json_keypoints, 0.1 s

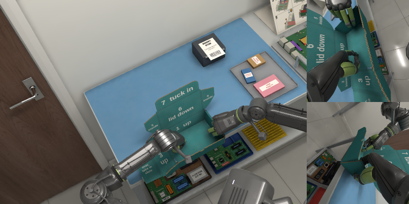R 504 -56 889, 46 20 -87, -26 96 8, 11, tips 16 36 124, 23 62 125, 6 62 125, -9 44 54, -22 42 51. L 456 149 882, 1 34 -94, -63 73 26, 0, tips 33 -78 95, 29 -109 122, 6 -40 64, -10 -37 59, -22 -37 55. Base. Camera -195 181 2231, 56 -1 -83, -20 -97 -13
{"right": {"points": [448.9, -79.3, 992.7, 507.9, -70.5, 887.4, 499.7, -40.8, 889.9], "thumb": [16.1, 36.0, 124.0], "index": [23.0, 61.5, 124.7], "middle": [5.8, 62.4, 124.5], "ring": [-9.4, 43.5, 54.3], "little": [-22.2, 41.7, 50.5]}, "left": {"points": [455.5, 107.8, 994.9, 450.1, 156.1, 884.7, 462.7, 141.5, 879.5], "thumb": [32.8, -77.9, 94.7], "index": [28.7, -109.3, 121.6], "middle": [5.7, -40.3, 63.9], "ring": [-9.7, -37.3, 59.1], "little": [-22.0, -37.1, 54.7]}, "base": [0.0, 0.0, 0.000]}

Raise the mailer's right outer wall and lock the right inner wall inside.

{"right": {"points": [450.0, -80.1, 992.0, 508.6, -70.5, 886.7, 500.9, -42.5, 889.0], "thumb": [16.2, 36.8, 123.9], "index": [22.6, 59.8, 124.2], "middle": [5.9, 60.6, 123.6], "ring": [-9.5, 43.6, 53.9], "little": [-21.9, 41.7, 50.6]}, "left": {"points": [457.9, 105.8, 983.6, 449.7, 158.3, 875.5, 462.3, 144.0, 869.5], "thumb": [33.6, -78.1, 94.1], "index": [28.1, -116.0, 119.1], "middle": [5.7, -40.3, 63.8], "ring": [-9.6, -37.4, 59.3], "little": [-21.7, -37.1, 55.1]}, "base": [0.0, 0.0, 0.001]}
